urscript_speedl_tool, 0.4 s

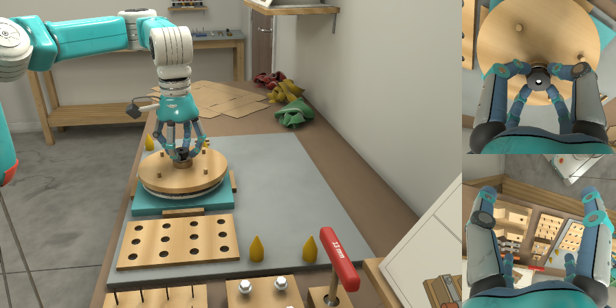R -270 105 202, 0 100 0, 40 0 92, 126, tips 0 -73 123, 72 0 123, 0 72 123, -72 0 123. L -112 326 670, 0 100 0, -97 0 24, 34, tips 0 24 122, 24 0 122, 0 -24 122, -24 0 122. Base. Camera 425, -1 45 89, 100 2 0

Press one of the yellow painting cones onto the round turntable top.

speedl(in_tool([0.000, 0.000, 0.000, 0.00, 0.00, 0.00]), a=5) # right
rq_move(0) # right
set_thumb([0.000, 0.000, 0.000]) # right
set_index([0.000, 0.000, 0.000]) # right
set_middle([0.000, 0.000, 0.000]) # right
set_ring([0.000, 0.000, 0.000]) # right
speedl(in_tool([-0.003, 0.003, -0.032, 0.00, 0.00, -0.02]), a=5) # left
rq_move(179) # left
set_thumb([0.000, 0.002, 0.003]) # left
set_index([0.003, 0.000, 0.001]) # left
set_middle([0.000, -0.003, 0.002]) # left
set_ring([-0.002, 0.000, 0.003]) # left
set_base([0.000, 0.000, 0.000])
